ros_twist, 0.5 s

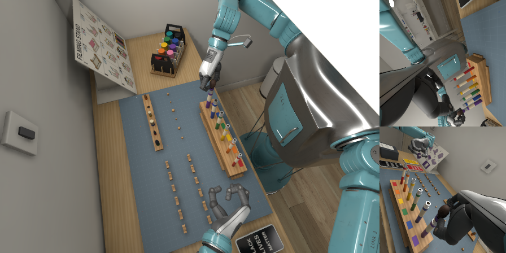R 435 -110 184, -10 17 -98, 75 66 4, 6, tips 18 33 104, 19 62 105, 6 45 63. L 453 242 203, 7 -95 -31, 100 7 0, 12, tips 17 -28 107, 18 -66 107, 6 -43 74. Base. Camera 560 313 717, -5 -45 -89, -99 11 0

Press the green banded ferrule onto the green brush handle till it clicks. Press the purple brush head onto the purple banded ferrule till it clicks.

right_twist: {linear: {x: -0.003, y: 0.004, z: 0.005}, angular: {x: 0.16, y: 0.16, z: 0.01}}
right_gripper: {position: 0.007}
right_thumb: {thumb_x: 0.000, thumb_y: -0.002, thumb_z: 0.000}
right_index: {index_x: 0.000, index_y: 0.000, index_z: 0.000}
right_middle: {middle_x: 0.000, middle_y: 0.000, middle_z: 0.000}
left_twist: {linear: {x: 0.000, y: 0.000, z: 0.000}, angular: {x: 0.00, y: 0.00, z: 0.00}}
left_gripper: {position: 0.011}
left_thumb: {thumb_x: 0.000, thumb_y: 0.000, thumb_z: 0.000}
left_index: {index_x: 0.000, index_y: 0.000, index_z: 0.000}
left_middle: {middle_x: 0.000, middle_y: 0.000, middle_z: 0.000}
cmd_vel: {linear: {x: 0.000, y: 0.000}, angular: {z: 0.000}}
